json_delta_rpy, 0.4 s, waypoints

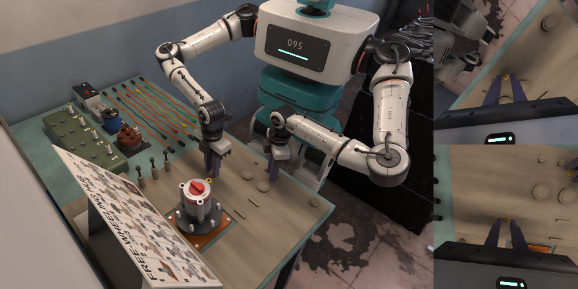R 411 -94 840, 0 0 -100, 10 100 0, 26. L 272 68 827, -1 0 -100, 71 70 0, 26. Base. Camera 919 358 1602, -56 -47 -68, -65 76 1

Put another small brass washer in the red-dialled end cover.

{"right": {"position": {"x": 0.2, "y": -0.2, "z": 0.2}, "rotation": {"roll": 0.1, "pitch": 0.1, "yaw": -0.1}}, "left": {"position": {"x": 0.7, "y": 0.0, "z": -9.7}, "rotation": {"roll": -0.1, "pitch": -0.1, "yaw": -0.1}, "grip": 0.09}}
